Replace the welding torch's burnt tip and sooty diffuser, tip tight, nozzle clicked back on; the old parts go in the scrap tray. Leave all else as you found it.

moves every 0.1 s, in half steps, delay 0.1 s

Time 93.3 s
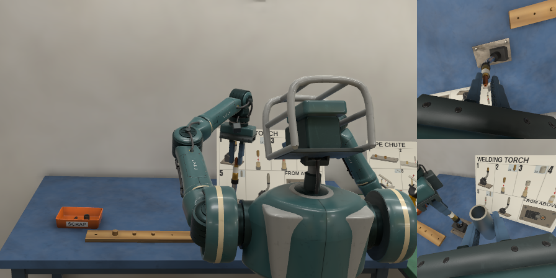C516 R569623663449554567580500561025e638655614 L528640661499600500407499537018e487607602

L500500500500454500500
L500500500500408500500
L500498500501392502500
L500498500501392502500
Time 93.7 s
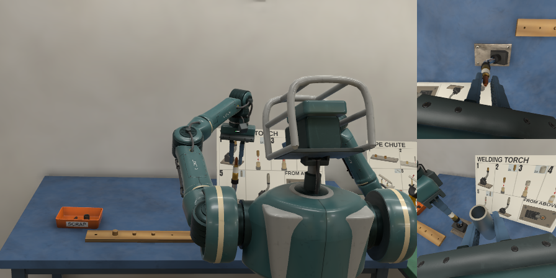C516 R569623663449554567580500561025e638655614 L528640661499600500400499504018e487607602

L502500499500392500500
L500502500500392500500
L500500500500392500500
L500500500501390502500
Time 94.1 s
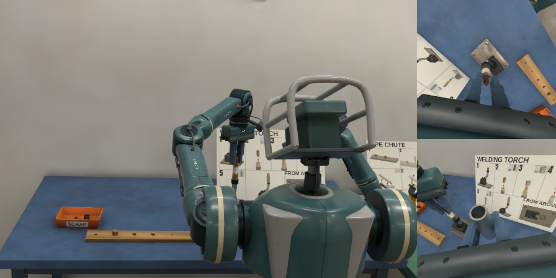C516 R569623663449554567580500561025e638655614 L528640661499600499429499429018e487606602

L500500500501392502500e501486494
L500498500500392500500
L500498500500392500500
L500500500501392502500
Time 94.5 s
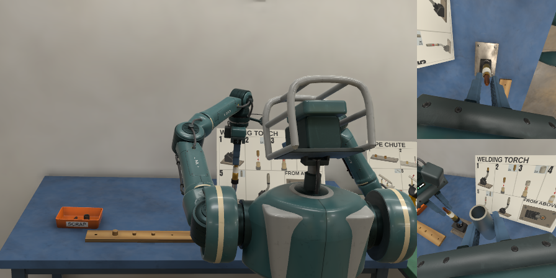C516 R569623663449554567580500561025e638655614 L528640661499600499504499400018e488604601

L500500500501392502500
L500500500501392502500
L500500500500392500500
L502500499500390500500
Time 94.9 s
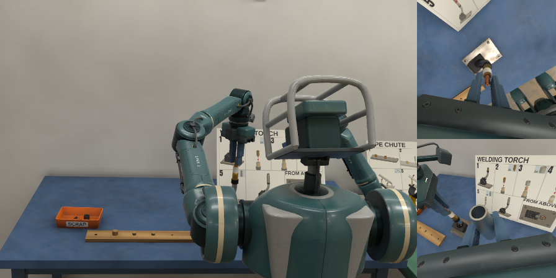C516 R569623663449554567580500561025e638655614 L528640661499600499576501435018e488603600

L500500500501392502500
L500498500501392502500e504484492
L500498500501392502500
L500500500500394500500
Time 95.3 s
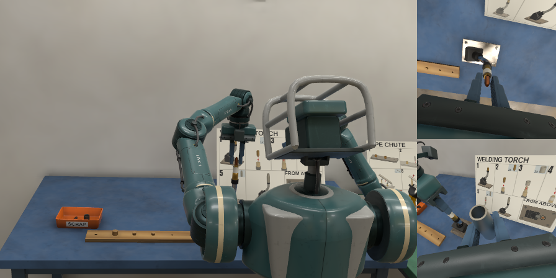C516 R569623663449554567580500561025e638655614 L528640661499600499599501513018e488600599

L500500500500392500500
L500500500501392502500
L502500499501392502500
L500500500500392500500
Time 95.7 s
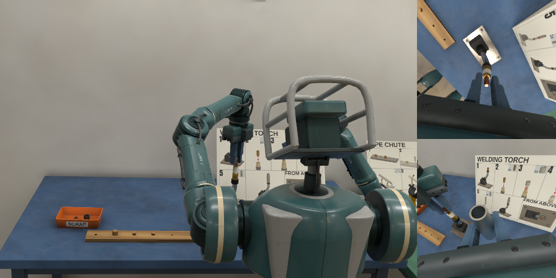C516 R569623663449554567580500561025e638655614 L528640661499600500558501581018e489598598

L500498500500392500500
L500500500500392500500
L500500500501392502500e509484492
L500500500501400502482
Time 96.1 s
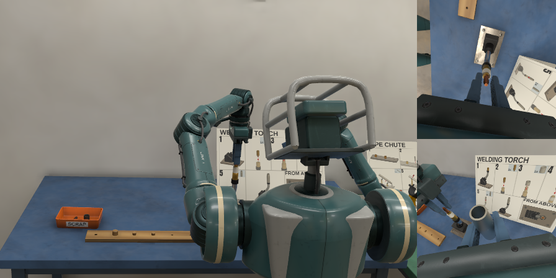C516 R569623663449554567580500561025e638655614 L528640661499600499480500598018e490596597

L502500499500438500500
L500502500500478500500
hold
L498502501500500500500
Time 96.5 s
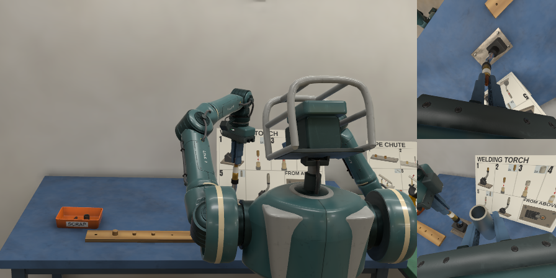C516 R569623663449554567580500561025e638655614 L528640660499600500436500577008e491594596

hold
hold
L498502501500546500500
L498502501500592500500
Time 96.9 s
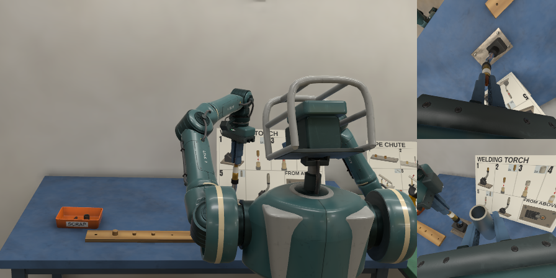C516 R569623663449554567580500561025e638655614 L528640660499600499436500577008e491594596

L498502501500608500500
L498502501500608500500
L498502501500608500500
L498502501499606498500
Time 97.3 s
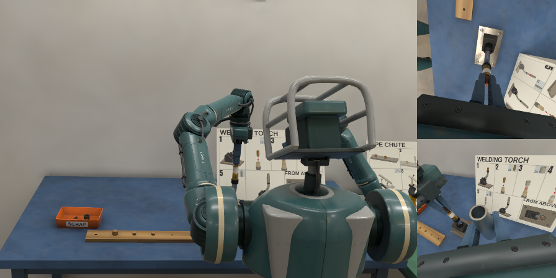C516 R569623663449554567580500561025e638655614 L528640661499600500507500600008e490597597

L498502501499606498500
L498502501500608500500
L498502501500610500500
L498502501500608500500
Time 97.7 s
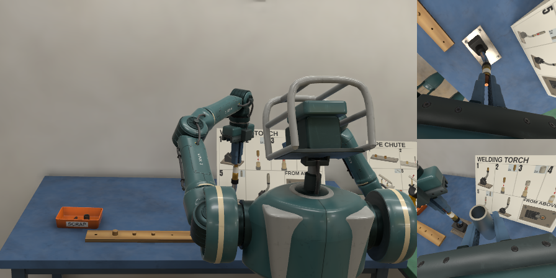C516 R569623663449554567580500561025e638655614 L528640661499600500577501563008e489599599

L498502501498608501500
L498502501498608501500e501504502
L498502501499608498500
L498502501499610498500
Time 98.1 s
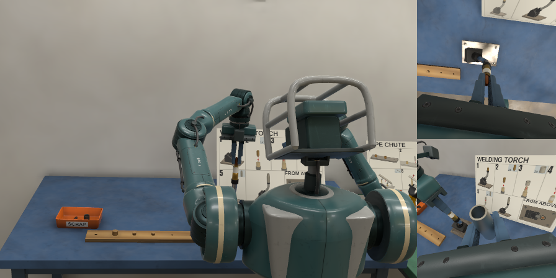C516 R569623663449554567580500561025e638655614 L528640661499600500599501486008e488601600

L497502499498608501500
L497502499500606500500
L497502499500608500500
L497502499498608501500
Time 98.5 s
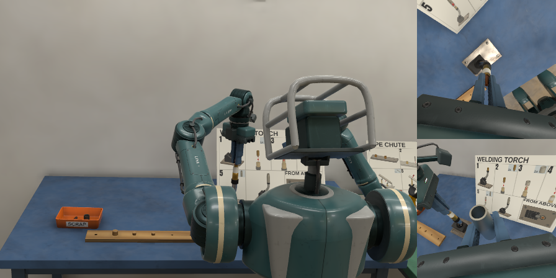C516 R569623663449554567580500561025e638655614 L528640661499600500557501418008e487603600

L498504501498608501500
L497504499498608501500
L497504499498608501500
L497504499498608501500
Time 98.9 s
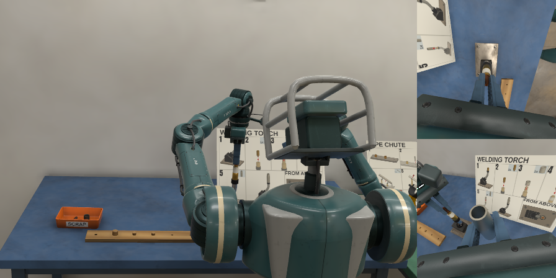C516 R569623663449554567580500561025e638655614 L528640661499600500478500402008e487605601

L497504499497608499500
L497504499497608499500
L497504499500608500500
L497504499500608500500e498502501
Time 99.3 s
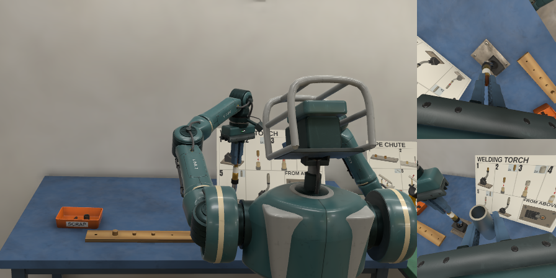C516 R569623663449554567580500561025e638655614 L528640661500600500414499449008e487607602

L497504499498610501500
L497502499498602501510
L497502499498564501500
hold
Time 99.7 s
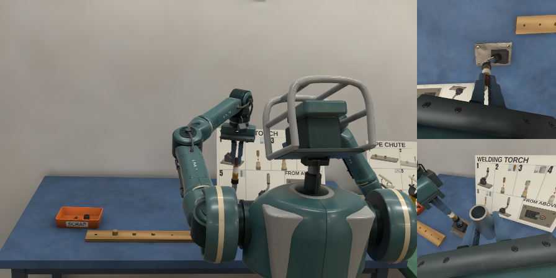C516 R569623663449554567580500560025e638655614 L528640661499600500404499527012e487608602

hold
hold
hold
L500500500500454500500
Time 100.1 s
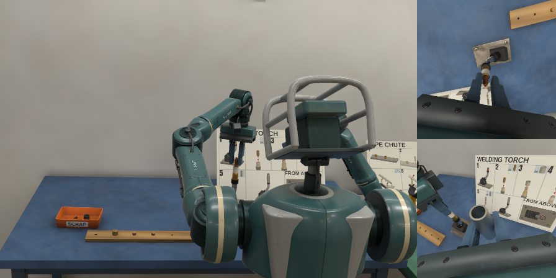C516 R569623663449554567580500561025e638655614 L528640661499600500407499536018e487608602

L500500500500408500500
L500500500501394502500
L500498500501392502500
L501498502501392502500
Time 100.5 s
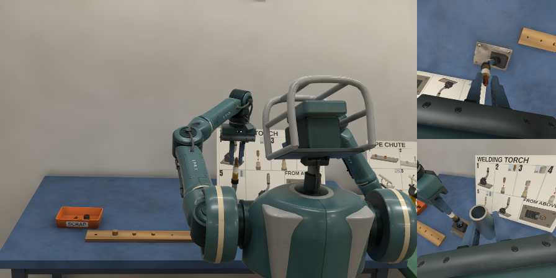C516 R569623663449554567580500561025e638655614 L528640661499600499402499483018e487607602

L501500502500392500500e501490494
L500500500502392499500
L499500498501392502500
L500500500501392502500
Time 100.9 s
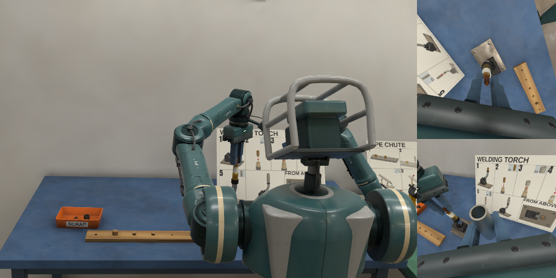C516 R569623663449554567580500561025e638655614 L528640661499600500446499416018e487606601

L501500502500392500500
L500498500500392500500
L500500500501390502500
L500500500501390502500
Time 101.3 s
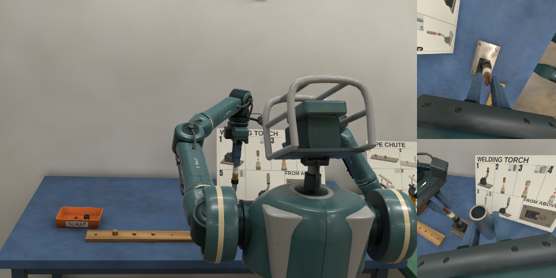C516 R569623663449554567580500561025e638655614 L528640661499600499524500403018e488604601

L502500499500392500500e501486494
L500498500500394500500
L500498500501394502500
L500500500501392502500
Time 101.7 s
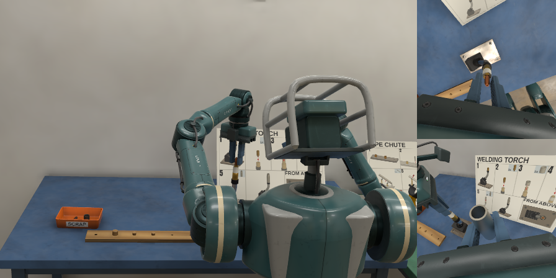C516 R569623663449554567580500561025e638655614 L528640661499600499588500452018e488602600

L502500499501392502500
L502500499500392500500
L500500500500392500500
L498500501501390502500
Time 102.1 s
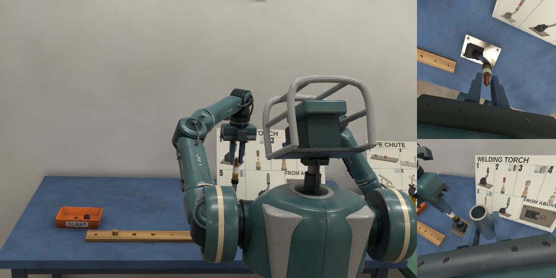C516 R569623663449554567580500561025e638655614 L528640661499600499595501532018e488600599

L500500500501392502500
L502500499500392500500e506484491
L500500500500392500500
L500498500500392500500
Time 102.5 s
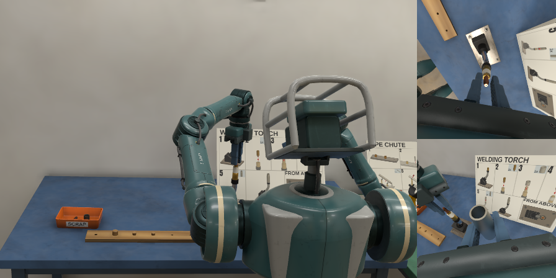C516 R569623663449554567580500560025e638655614 L528640661499600499541501591018e489598598

L500498500500392500500
L500500500501394502500
L500500500501400502482
L502502499500438500500
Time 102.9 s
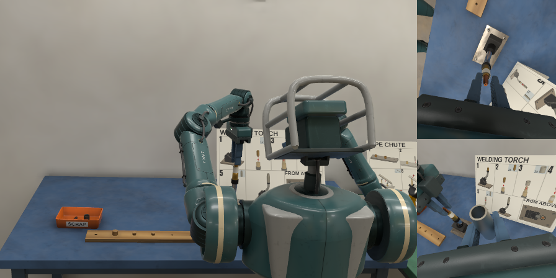C516 R569623663449554567580500561025e638655614 L528640661499600500461500592018e491595597

L500502500500480500500
hold
L498502501500500500500
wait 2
L498502501500542500500
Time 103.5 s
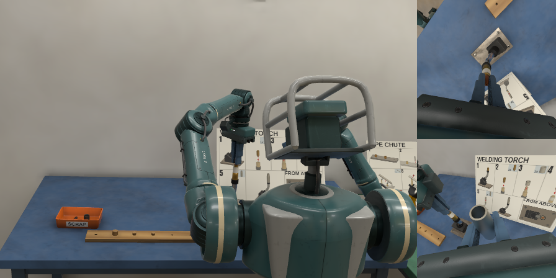C516 R569623663449554567580500561025e638655614 L528640661499600500437500578008e491595596

L498502501500586500500
L498502501500602500500
L498502501500600500500
L498502501500602500500
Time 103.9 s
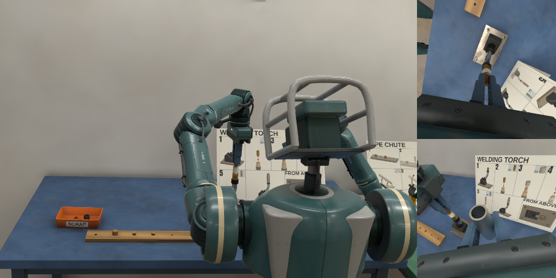C516 R569623663449554567580500561025e638655614 L528640660499600500483500599008e490596597

L498502501500602500500
L498502501499602498500
L498504501499602498500
L498504501500600500500
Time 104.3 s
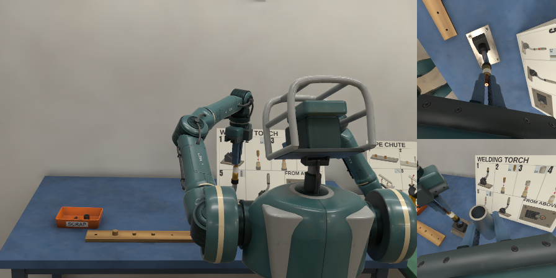C516 R569623663449554567580500561025e638655614 L528640660499600500557501582008e489599599

L498504501500600500500e499504503
L498504501498602501500
L498504501498602501500
L498504501499600498500
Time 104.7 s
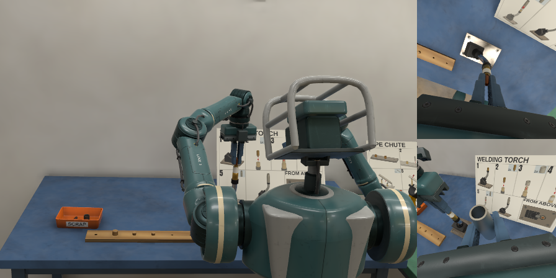C516 R569623663449554567580500561025e638655614 L528640660499600500598501519008e488600599

L498504501499602498500
L498504501500602500500
L498504501500600500500
L498504501498602501500
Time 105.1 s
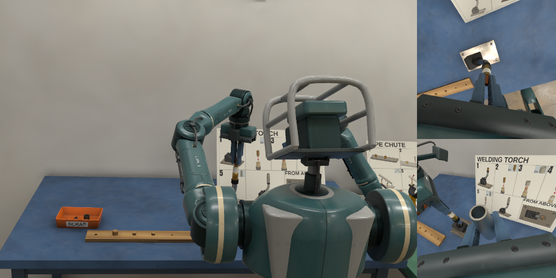C516 R569623663449554567580500561025e638655614 L528640661499600500583500445008e487603600

L498504501498602501500
L498504501500602500500
L498504501499602498500
L498504501499602498500
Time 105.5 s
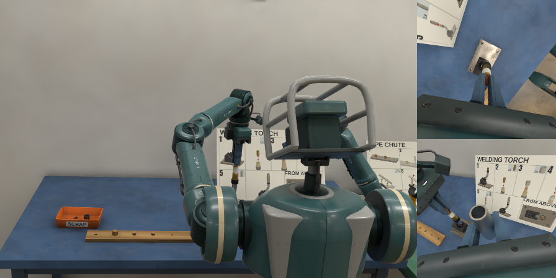C516 R569623663449554567580500561025e638655614 L528640661499600500521500402008e487605601

L498504501499602498500
L500502500500602500500
L500502500498602501500e503502501
L501502497498602501500
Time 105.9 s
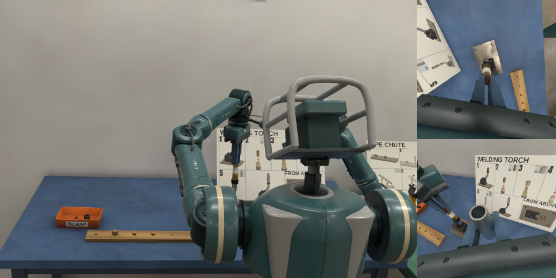C516 R569623663449554567580500561025e638655614 L528640661499600500447500415008e487606602

L501502497497596499518
L499502498497560499500
L500500500500522500500
hold
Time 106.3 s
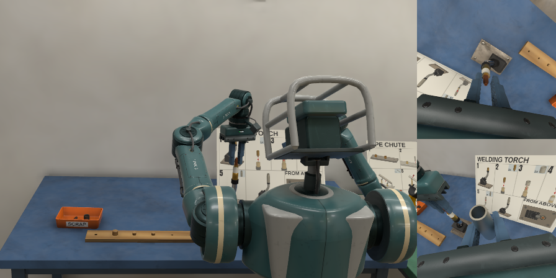C516 R569623663449554567580500561025e638655614 L528640661499600500407499464023e487607602

hold
hold
L502486499500492500500
L502472499500482500534
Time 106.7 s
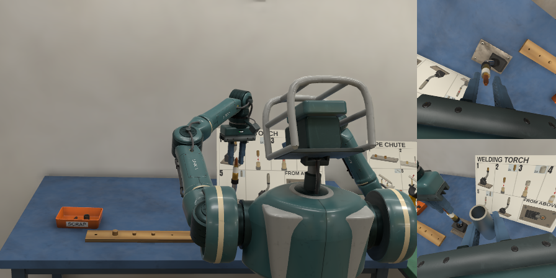C516 R569623663449554567580500561025e638655614 L528640661499600500406499465026e487607602

L499462498499474498500
L498458497499468498500
L492470496502466492500
L488488493501466484500
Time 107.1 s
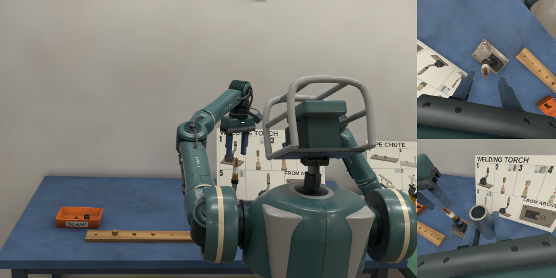C516 R569623663449554567580500560025e638655614 L528632660501600500416500446052e490603601

L483496492502468482500
L484498491502468482500
L486498490502468482500
L484498491500468483500
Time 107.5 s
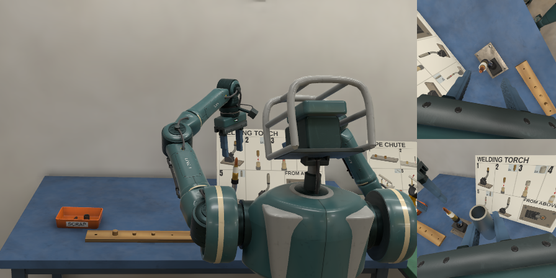C516 R569623663449554567580500561025e638655614 L525631658514599503433512427060e480604599

L484496491500468483500
L485496493502470482500e451506478
L484496494502470482500e451506475
L483496492501468480500
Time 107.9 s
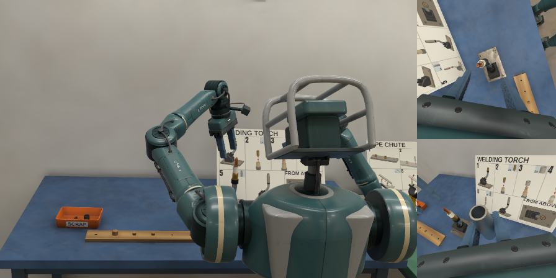C516 R569623663449554567580500561025e638655614 L521630657526596509454521413060e469606595

L483496492501468480500
L484496494502468482500
L484496494502468482500
L483496492502470482500
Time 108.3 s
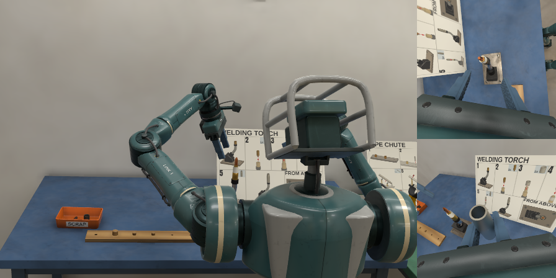C516 R569623663449554567580500561025e638655614 L518629655536591518481527406060e459609589

L481496494502470482500
L481496494502468482500
L481496494502468482500
L482494495502468482500
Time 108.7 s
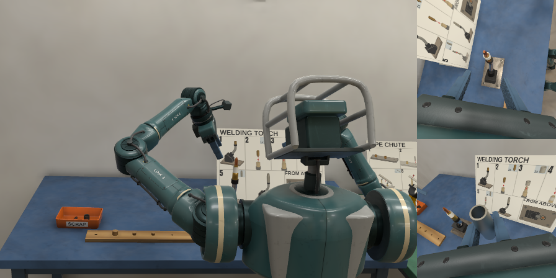C516 R569623663449554567580500561025e638655614 L514628654543585530508529405060e450612583

L482496495502468482500
L481496494502470482500
L479496495500470483500
R497500499 L479496495500468483500
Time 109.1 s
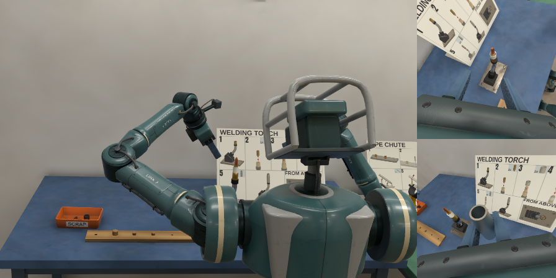C516 R569623663449554567580500561025e638655614 L510627652546578542534527410060e443615575

R481500501 L481494494502468482500e476502461
R458500502 L478494493502468482500e477504463
R436500502 L477494494502468482500
R420500504 L479496495502470482500
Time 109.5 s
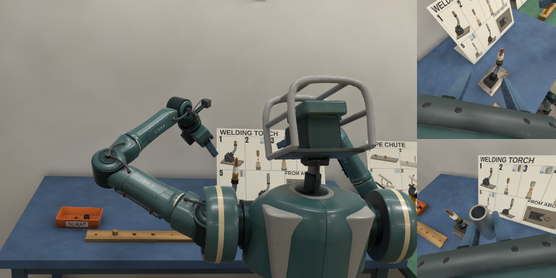C516 R563623664449554567580500561025e635654615 L505626651545571554559522422060e438616568

R411502505 L478496493502470482500
R406500504 L478496493502468482500
R406500504 L478496493502468482500
R406502504e426484502 L478496493502468482500
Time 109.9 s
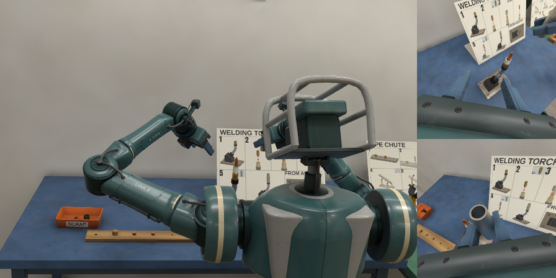C516 R543623665449554567580500561025e622650617 L500625650540564565578513439060e434619561

R413506504 L479496495501470484500
R426510502 L481496494501474484500
R452520501498500501500 L485496496501478487500
R478528500 L488498496500484490500
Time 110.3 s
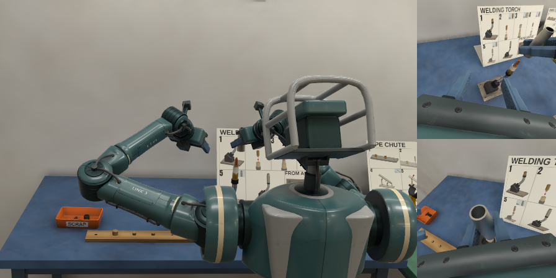C516 R525625665449554567580500561025e607647617 L496625648533559574590503457060e432620556

R496520501 L493500497501492494500
L497500499
hold
R500500500
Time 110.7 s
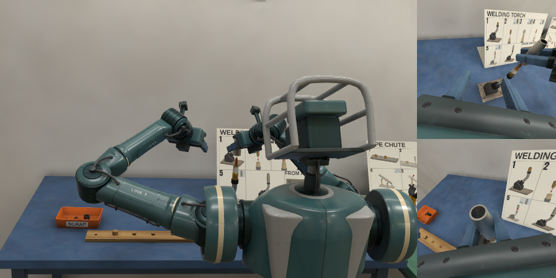C516 R523629665449555566580501561025e606649617 L495624648531557576593500462060e431621554

R500504500
R498520501
R499538503501500502500
R501544502
R501542502
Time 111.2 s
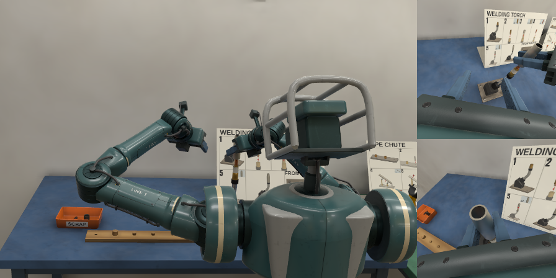C516 R523633665449554566580501561025e607652616 L495624648531557576593500462060e431621554

R499540498
R499536498
R500532500
R500528500
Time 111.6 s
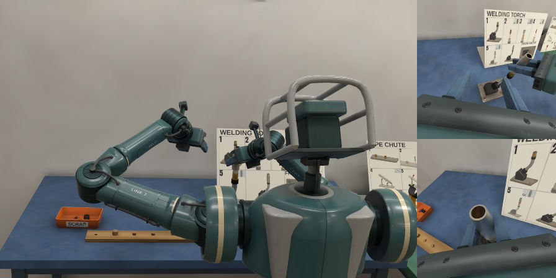C516 R523642665448554567580501561025e609658615 L495624648531557576593500462060e431621554

R500516500
hold
hold
R498510501
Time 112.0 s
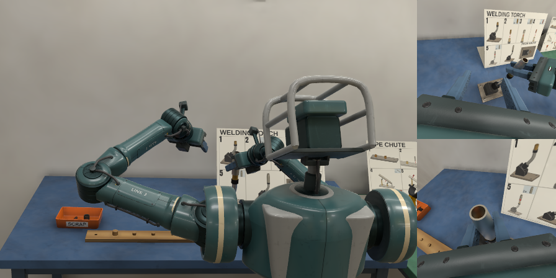C516 R523646665449554566580501561025e610660614 L495624648531557576593500462060e431621554

R498518501
R498524501
R498528501
R498530501
